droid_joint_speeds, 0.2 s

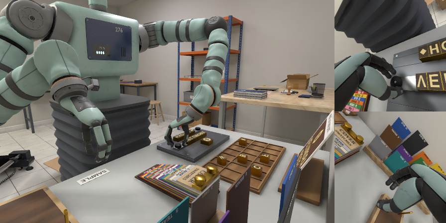R joints 5 34 -11 135 56 -111 68, 381 -250 143, 0 0 -100, 100 0 0, 33, tips 12 16 104, 18 62 105, 4 62 105. L joints 93 33 -129 96 -34 41 49, 321 95 38, 0 0 -100, 79 61 0, 29, tips 13 -19 105, 20 -59 105, 5 -61 105. Torso joints 318. Base. Camera 714 -420 303, -64 74 -22, 76 65 0

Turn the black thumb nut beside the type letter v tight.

[0.00, 0.00, 0.00, 0.00, 0.00, 0.00, 0.00, 0.58, 0.000, 0.000, 0.000, 0.000, 0.000, 0.000, 0.000, 0.000, 0.000, -0.10, 0.37, -0.02, 0.44, 0.59, -1.14, 0.99, 0.61, 0.000, 0.000, 0.000, 0.000, 0.000, 0.000, 0.000, 0.000, 0.000, 0.000, 0.000, 0.000, 0.00]
